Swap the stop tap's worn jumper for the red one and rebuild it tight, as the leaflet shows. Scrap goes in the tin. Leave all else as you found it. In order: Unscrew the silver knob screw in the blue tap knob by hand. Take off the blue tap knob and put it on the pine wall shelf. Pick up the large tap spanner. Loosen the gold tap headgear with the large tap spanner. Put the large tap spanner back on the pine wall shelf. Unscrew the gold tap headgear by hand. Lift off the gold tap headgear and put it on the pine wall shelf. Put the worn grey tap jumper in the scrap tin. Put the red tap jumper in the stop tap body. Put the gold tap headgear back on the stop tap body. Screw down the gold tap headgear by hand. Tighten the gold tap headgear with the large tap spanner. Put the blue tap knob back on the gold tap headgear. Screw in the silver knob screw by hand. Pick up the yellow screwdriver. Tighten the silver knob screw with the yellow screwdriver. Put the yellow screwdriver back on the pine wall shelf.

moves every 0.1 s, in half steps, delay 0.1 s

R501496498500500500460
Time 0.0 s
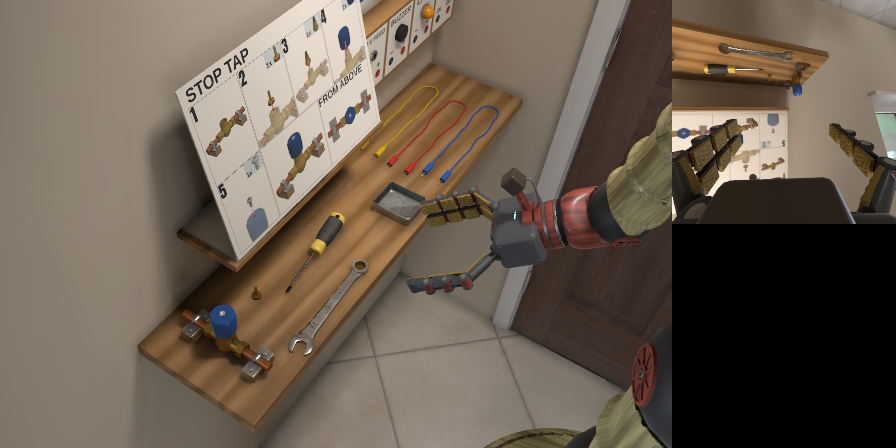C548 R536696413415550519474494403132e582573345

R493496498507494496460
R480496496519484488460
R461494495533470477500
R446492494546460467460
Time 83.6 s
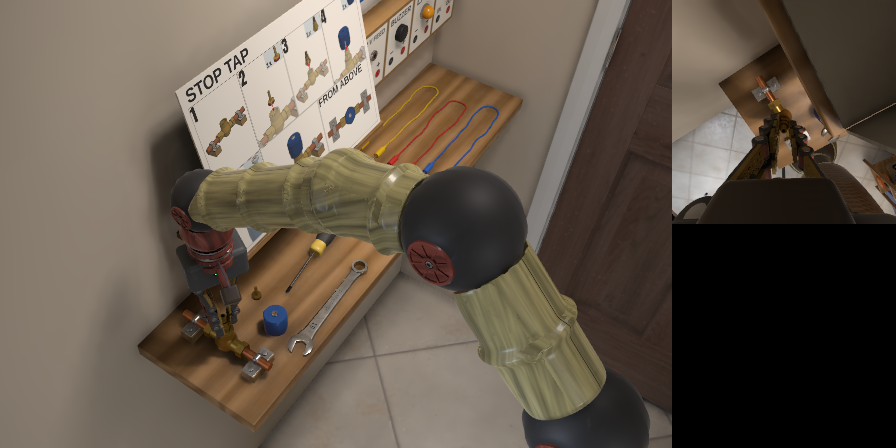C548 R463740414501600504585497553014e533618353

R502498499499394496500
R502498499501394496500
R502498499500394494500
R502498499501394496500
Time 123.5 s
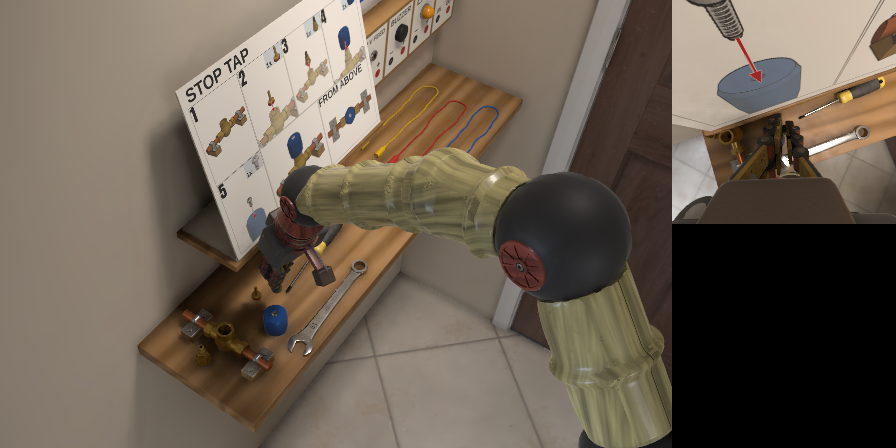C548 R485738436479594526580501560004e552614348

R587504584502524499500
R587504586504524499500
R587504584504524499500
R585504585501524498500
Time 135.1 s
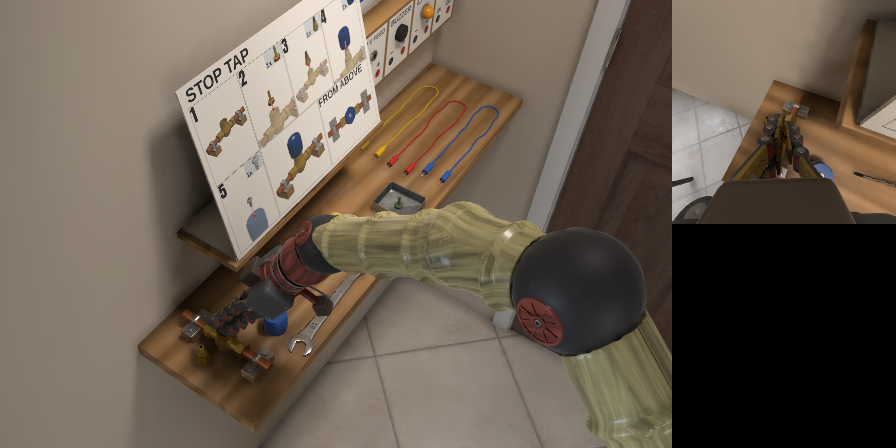C548 R463742414442581511519500598004e557625341

hold
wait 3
R502498499500500500514
R502498499500500500508
hold
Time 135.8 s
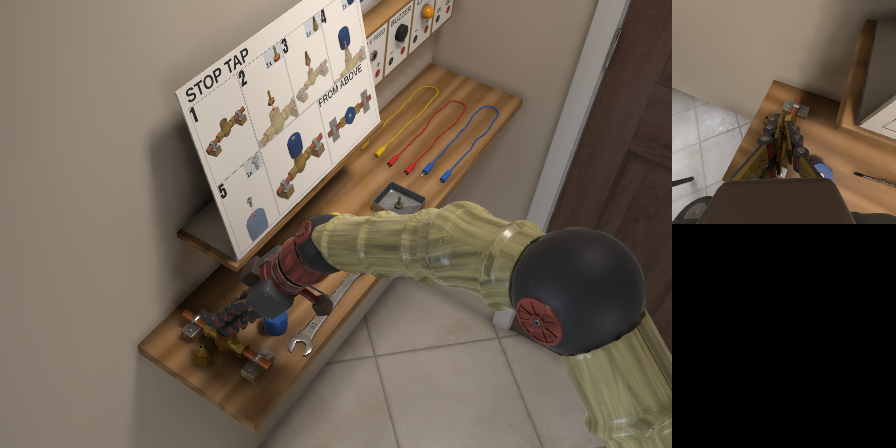C548 R463742414442581511519500598004e557624341

hold
R501498498
hold
R505494496
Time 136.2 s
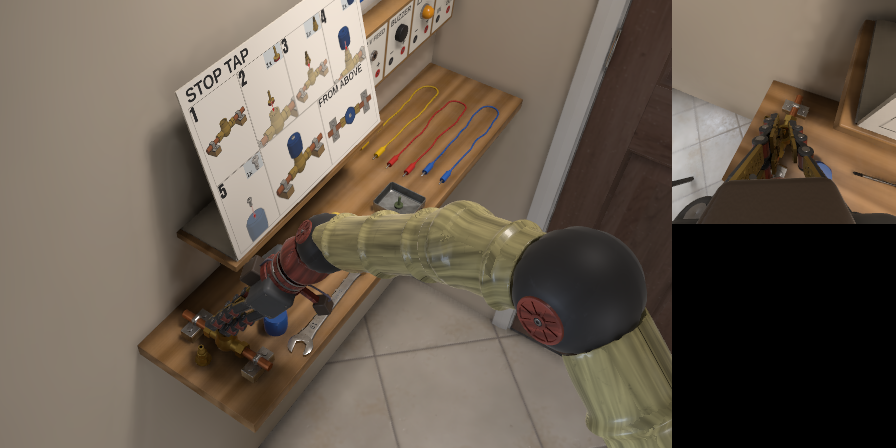C548 R463742414442581511519500598013e557624341

R513480496500498500500
R517466493503494495512
R505460490507484483500
R487468485511470469500
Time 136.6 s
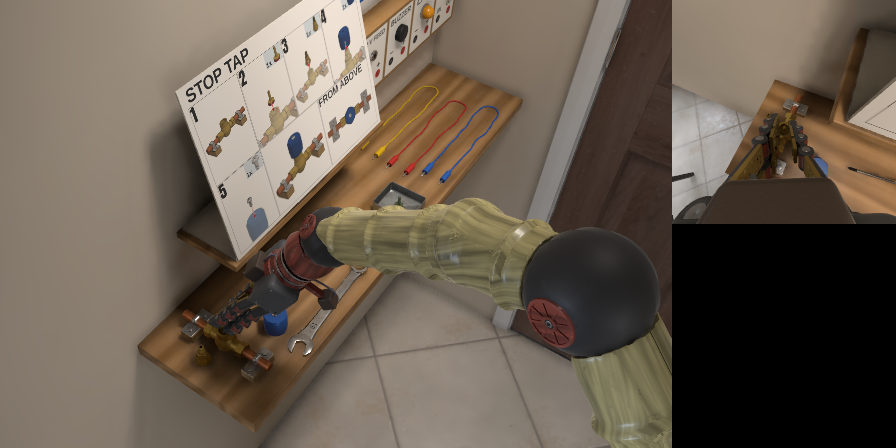C548 R465737413446583510513497599014e558621339

R469480487514454456500
R462494485513444448500
R464510484513440446500
R468522485508444451500
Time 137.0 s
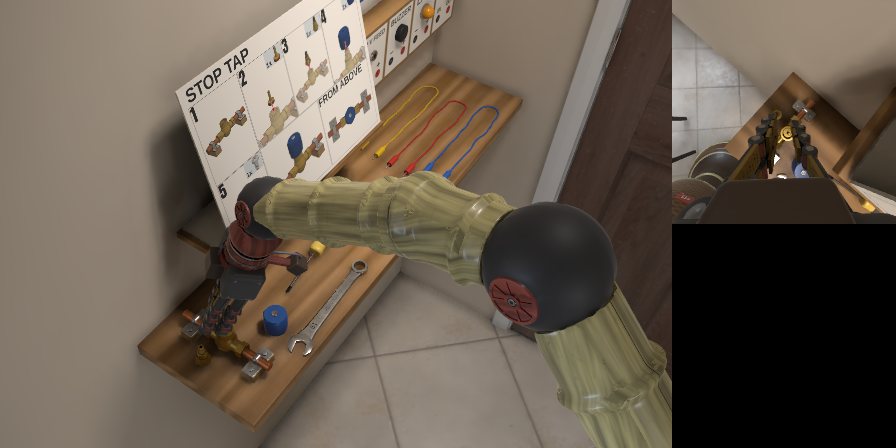C548 R459735410470595504480490597025e549619343

R475530487502454460500
R482530489499464471500
R487524491500474481500
R494514494500484487500
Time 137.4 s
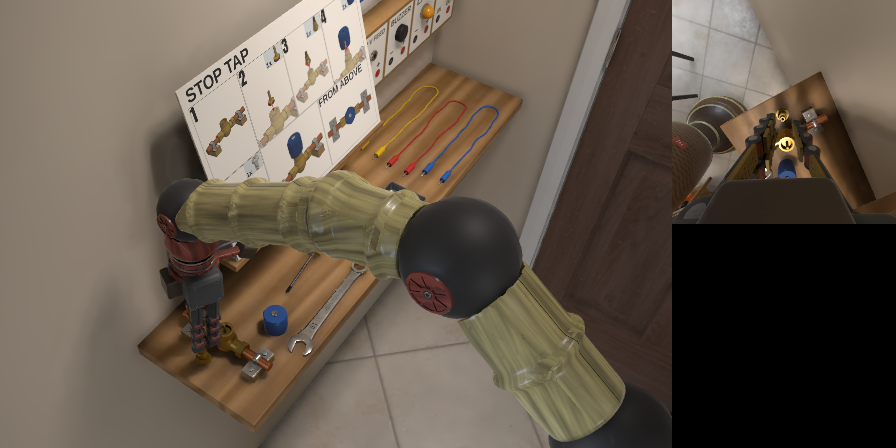C548 R454742408497600500447499585026e531626351

hold
hold
hold
hold
